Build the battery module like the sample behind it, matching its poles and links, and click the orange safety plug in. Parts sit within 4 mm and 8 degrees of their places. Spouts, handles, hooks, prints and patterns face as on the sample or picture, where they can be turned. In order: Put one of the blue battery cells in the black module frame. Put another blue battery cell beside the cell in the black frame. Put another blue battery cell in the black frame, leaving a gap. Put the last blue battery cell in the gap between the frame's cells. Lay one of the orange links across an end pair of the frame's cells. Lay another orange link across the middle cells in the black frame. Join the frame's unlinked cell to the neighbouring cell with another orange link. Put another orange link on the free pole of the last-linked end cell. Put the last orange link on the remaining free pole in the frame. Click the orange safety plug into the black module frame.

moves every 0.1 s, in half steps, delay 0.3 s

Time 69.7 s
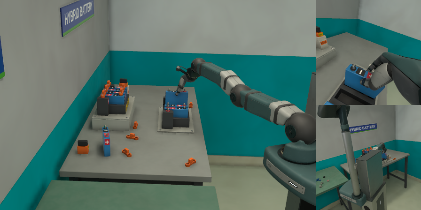C520 R527664745459591500506502600010t516529624i515564625m507544563e590630637

R499494497t501533486
hold
hold
R503492495
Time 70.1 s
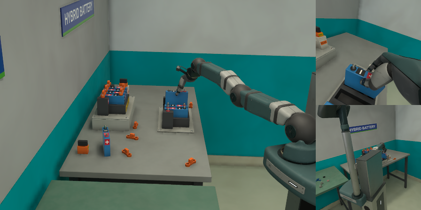C520 R527664745459591501505502600010t516529624i515564625m507544563e590630637

R503488495
R502490497t506533486
R502492497
hold
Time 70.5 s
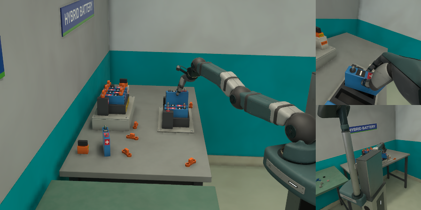C520 R527663744458591501505502600010t513529624i515564625m507544563e590632637

R501494498500500500500
hold
R500494500
R500492500497502501500
